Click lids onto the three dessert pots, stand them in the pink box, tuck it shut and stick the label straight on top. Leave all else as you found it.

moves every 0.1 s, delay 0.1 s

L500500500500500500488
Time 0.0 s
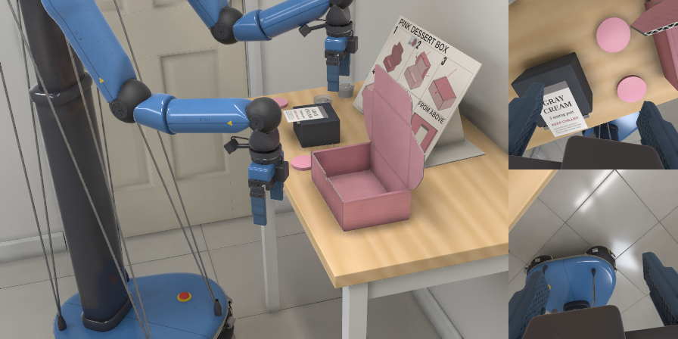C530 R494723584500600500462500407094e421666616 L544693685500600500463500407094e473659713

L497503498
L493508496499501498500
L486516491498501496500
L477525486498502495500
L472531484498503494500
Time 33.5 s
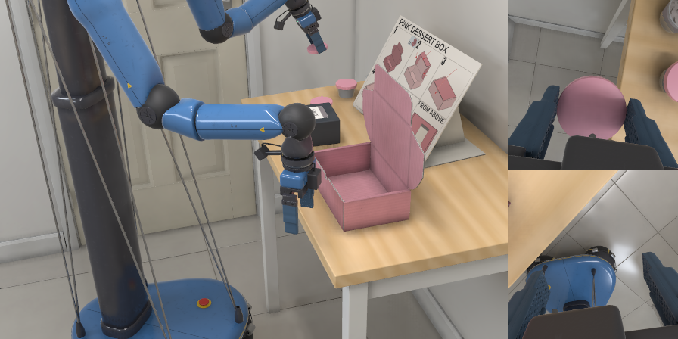C530 R512722574500600500462500407094e438666607 L543714806539592509522500402065e463670745

L500500500 B535496500
B533496500
B530496500
B528497499
L498499501500500499500 B524497499
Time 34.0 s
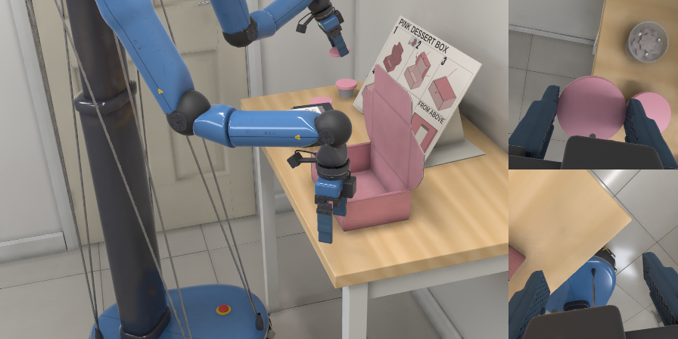C530 R529723565500600500462500407094e454666598 L559714797539592509522500402065e480670735

B519497500
B514498500
B509499500
hold
hold
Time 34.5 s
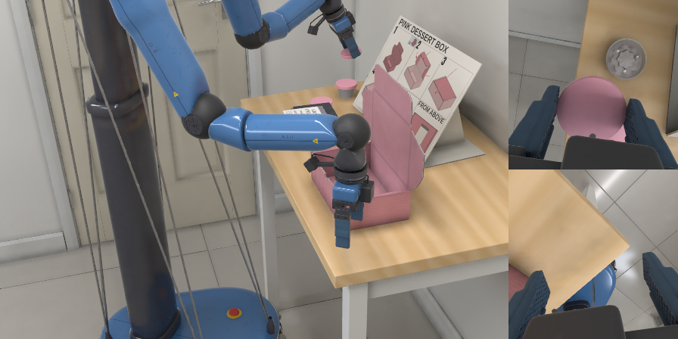C530 R536723560500600500462500407094e462666593 L567714793540591509522500402065e488670730

hold
L504503499
L512507496
L521512494
L527515493
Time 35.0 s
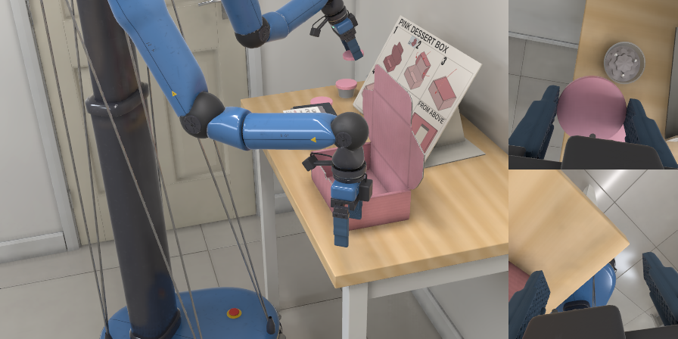C530 R535722561500600500462500407094e462666593 L570716792540591509522500402065e489670731

L522513494
L514508496
L506504498
hold
hold
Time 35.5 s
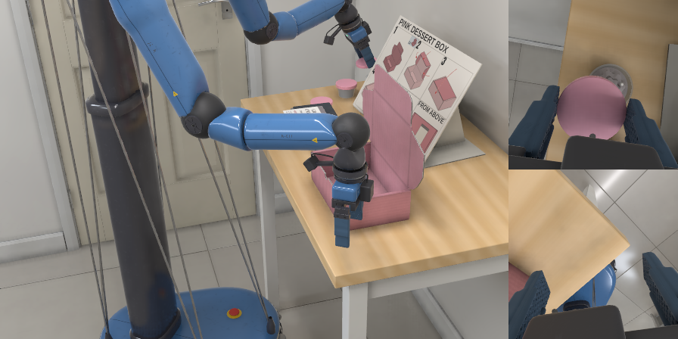C530 R535723561500600500462500407094e462666593 L579722790540591509522500402065e495668732

hold
hold
hold
hold
L500500500
hold
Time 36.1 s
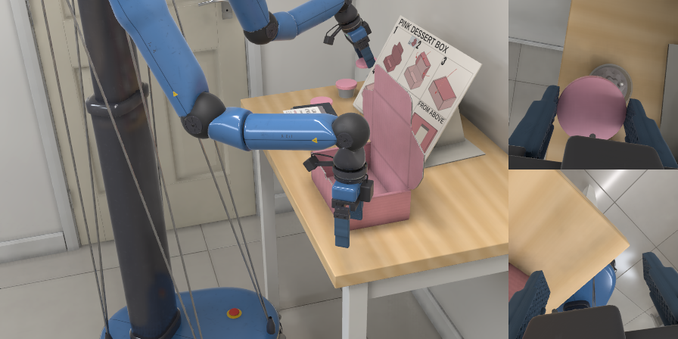C530 R535723561500600500462500407094e462666593 L579722790540591509522500402065e494668732

hold
L505503495500499500500
L510508491
L512515490
L511519491
L506516495
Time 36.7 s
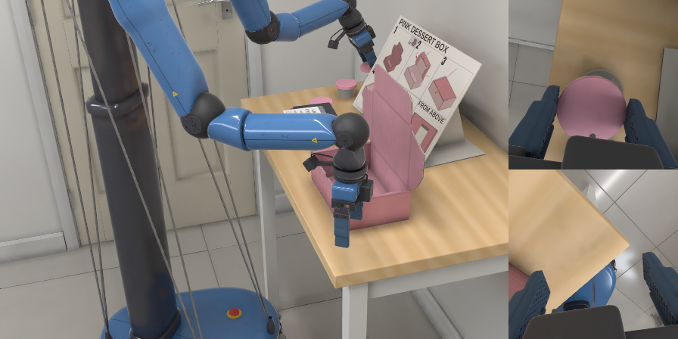C530 R535723561500600500462500407094e462666593 L582725786540591509522500403065e496667732

L502510498
L503505500499500501500
L505502501499500502500
L504501501499500505500
L501503501498500508500
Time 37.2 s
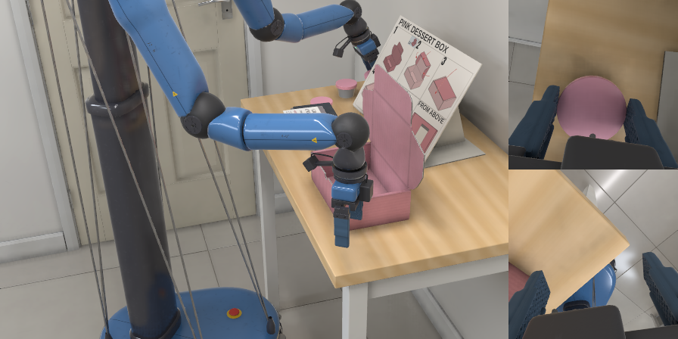C530 R535722561500600500462500407094e462666593 L585731785538592508522500403065e499666733

L501503501498500509500
L501504500498500508500
L501506500499500505500
L500508500
L499511500
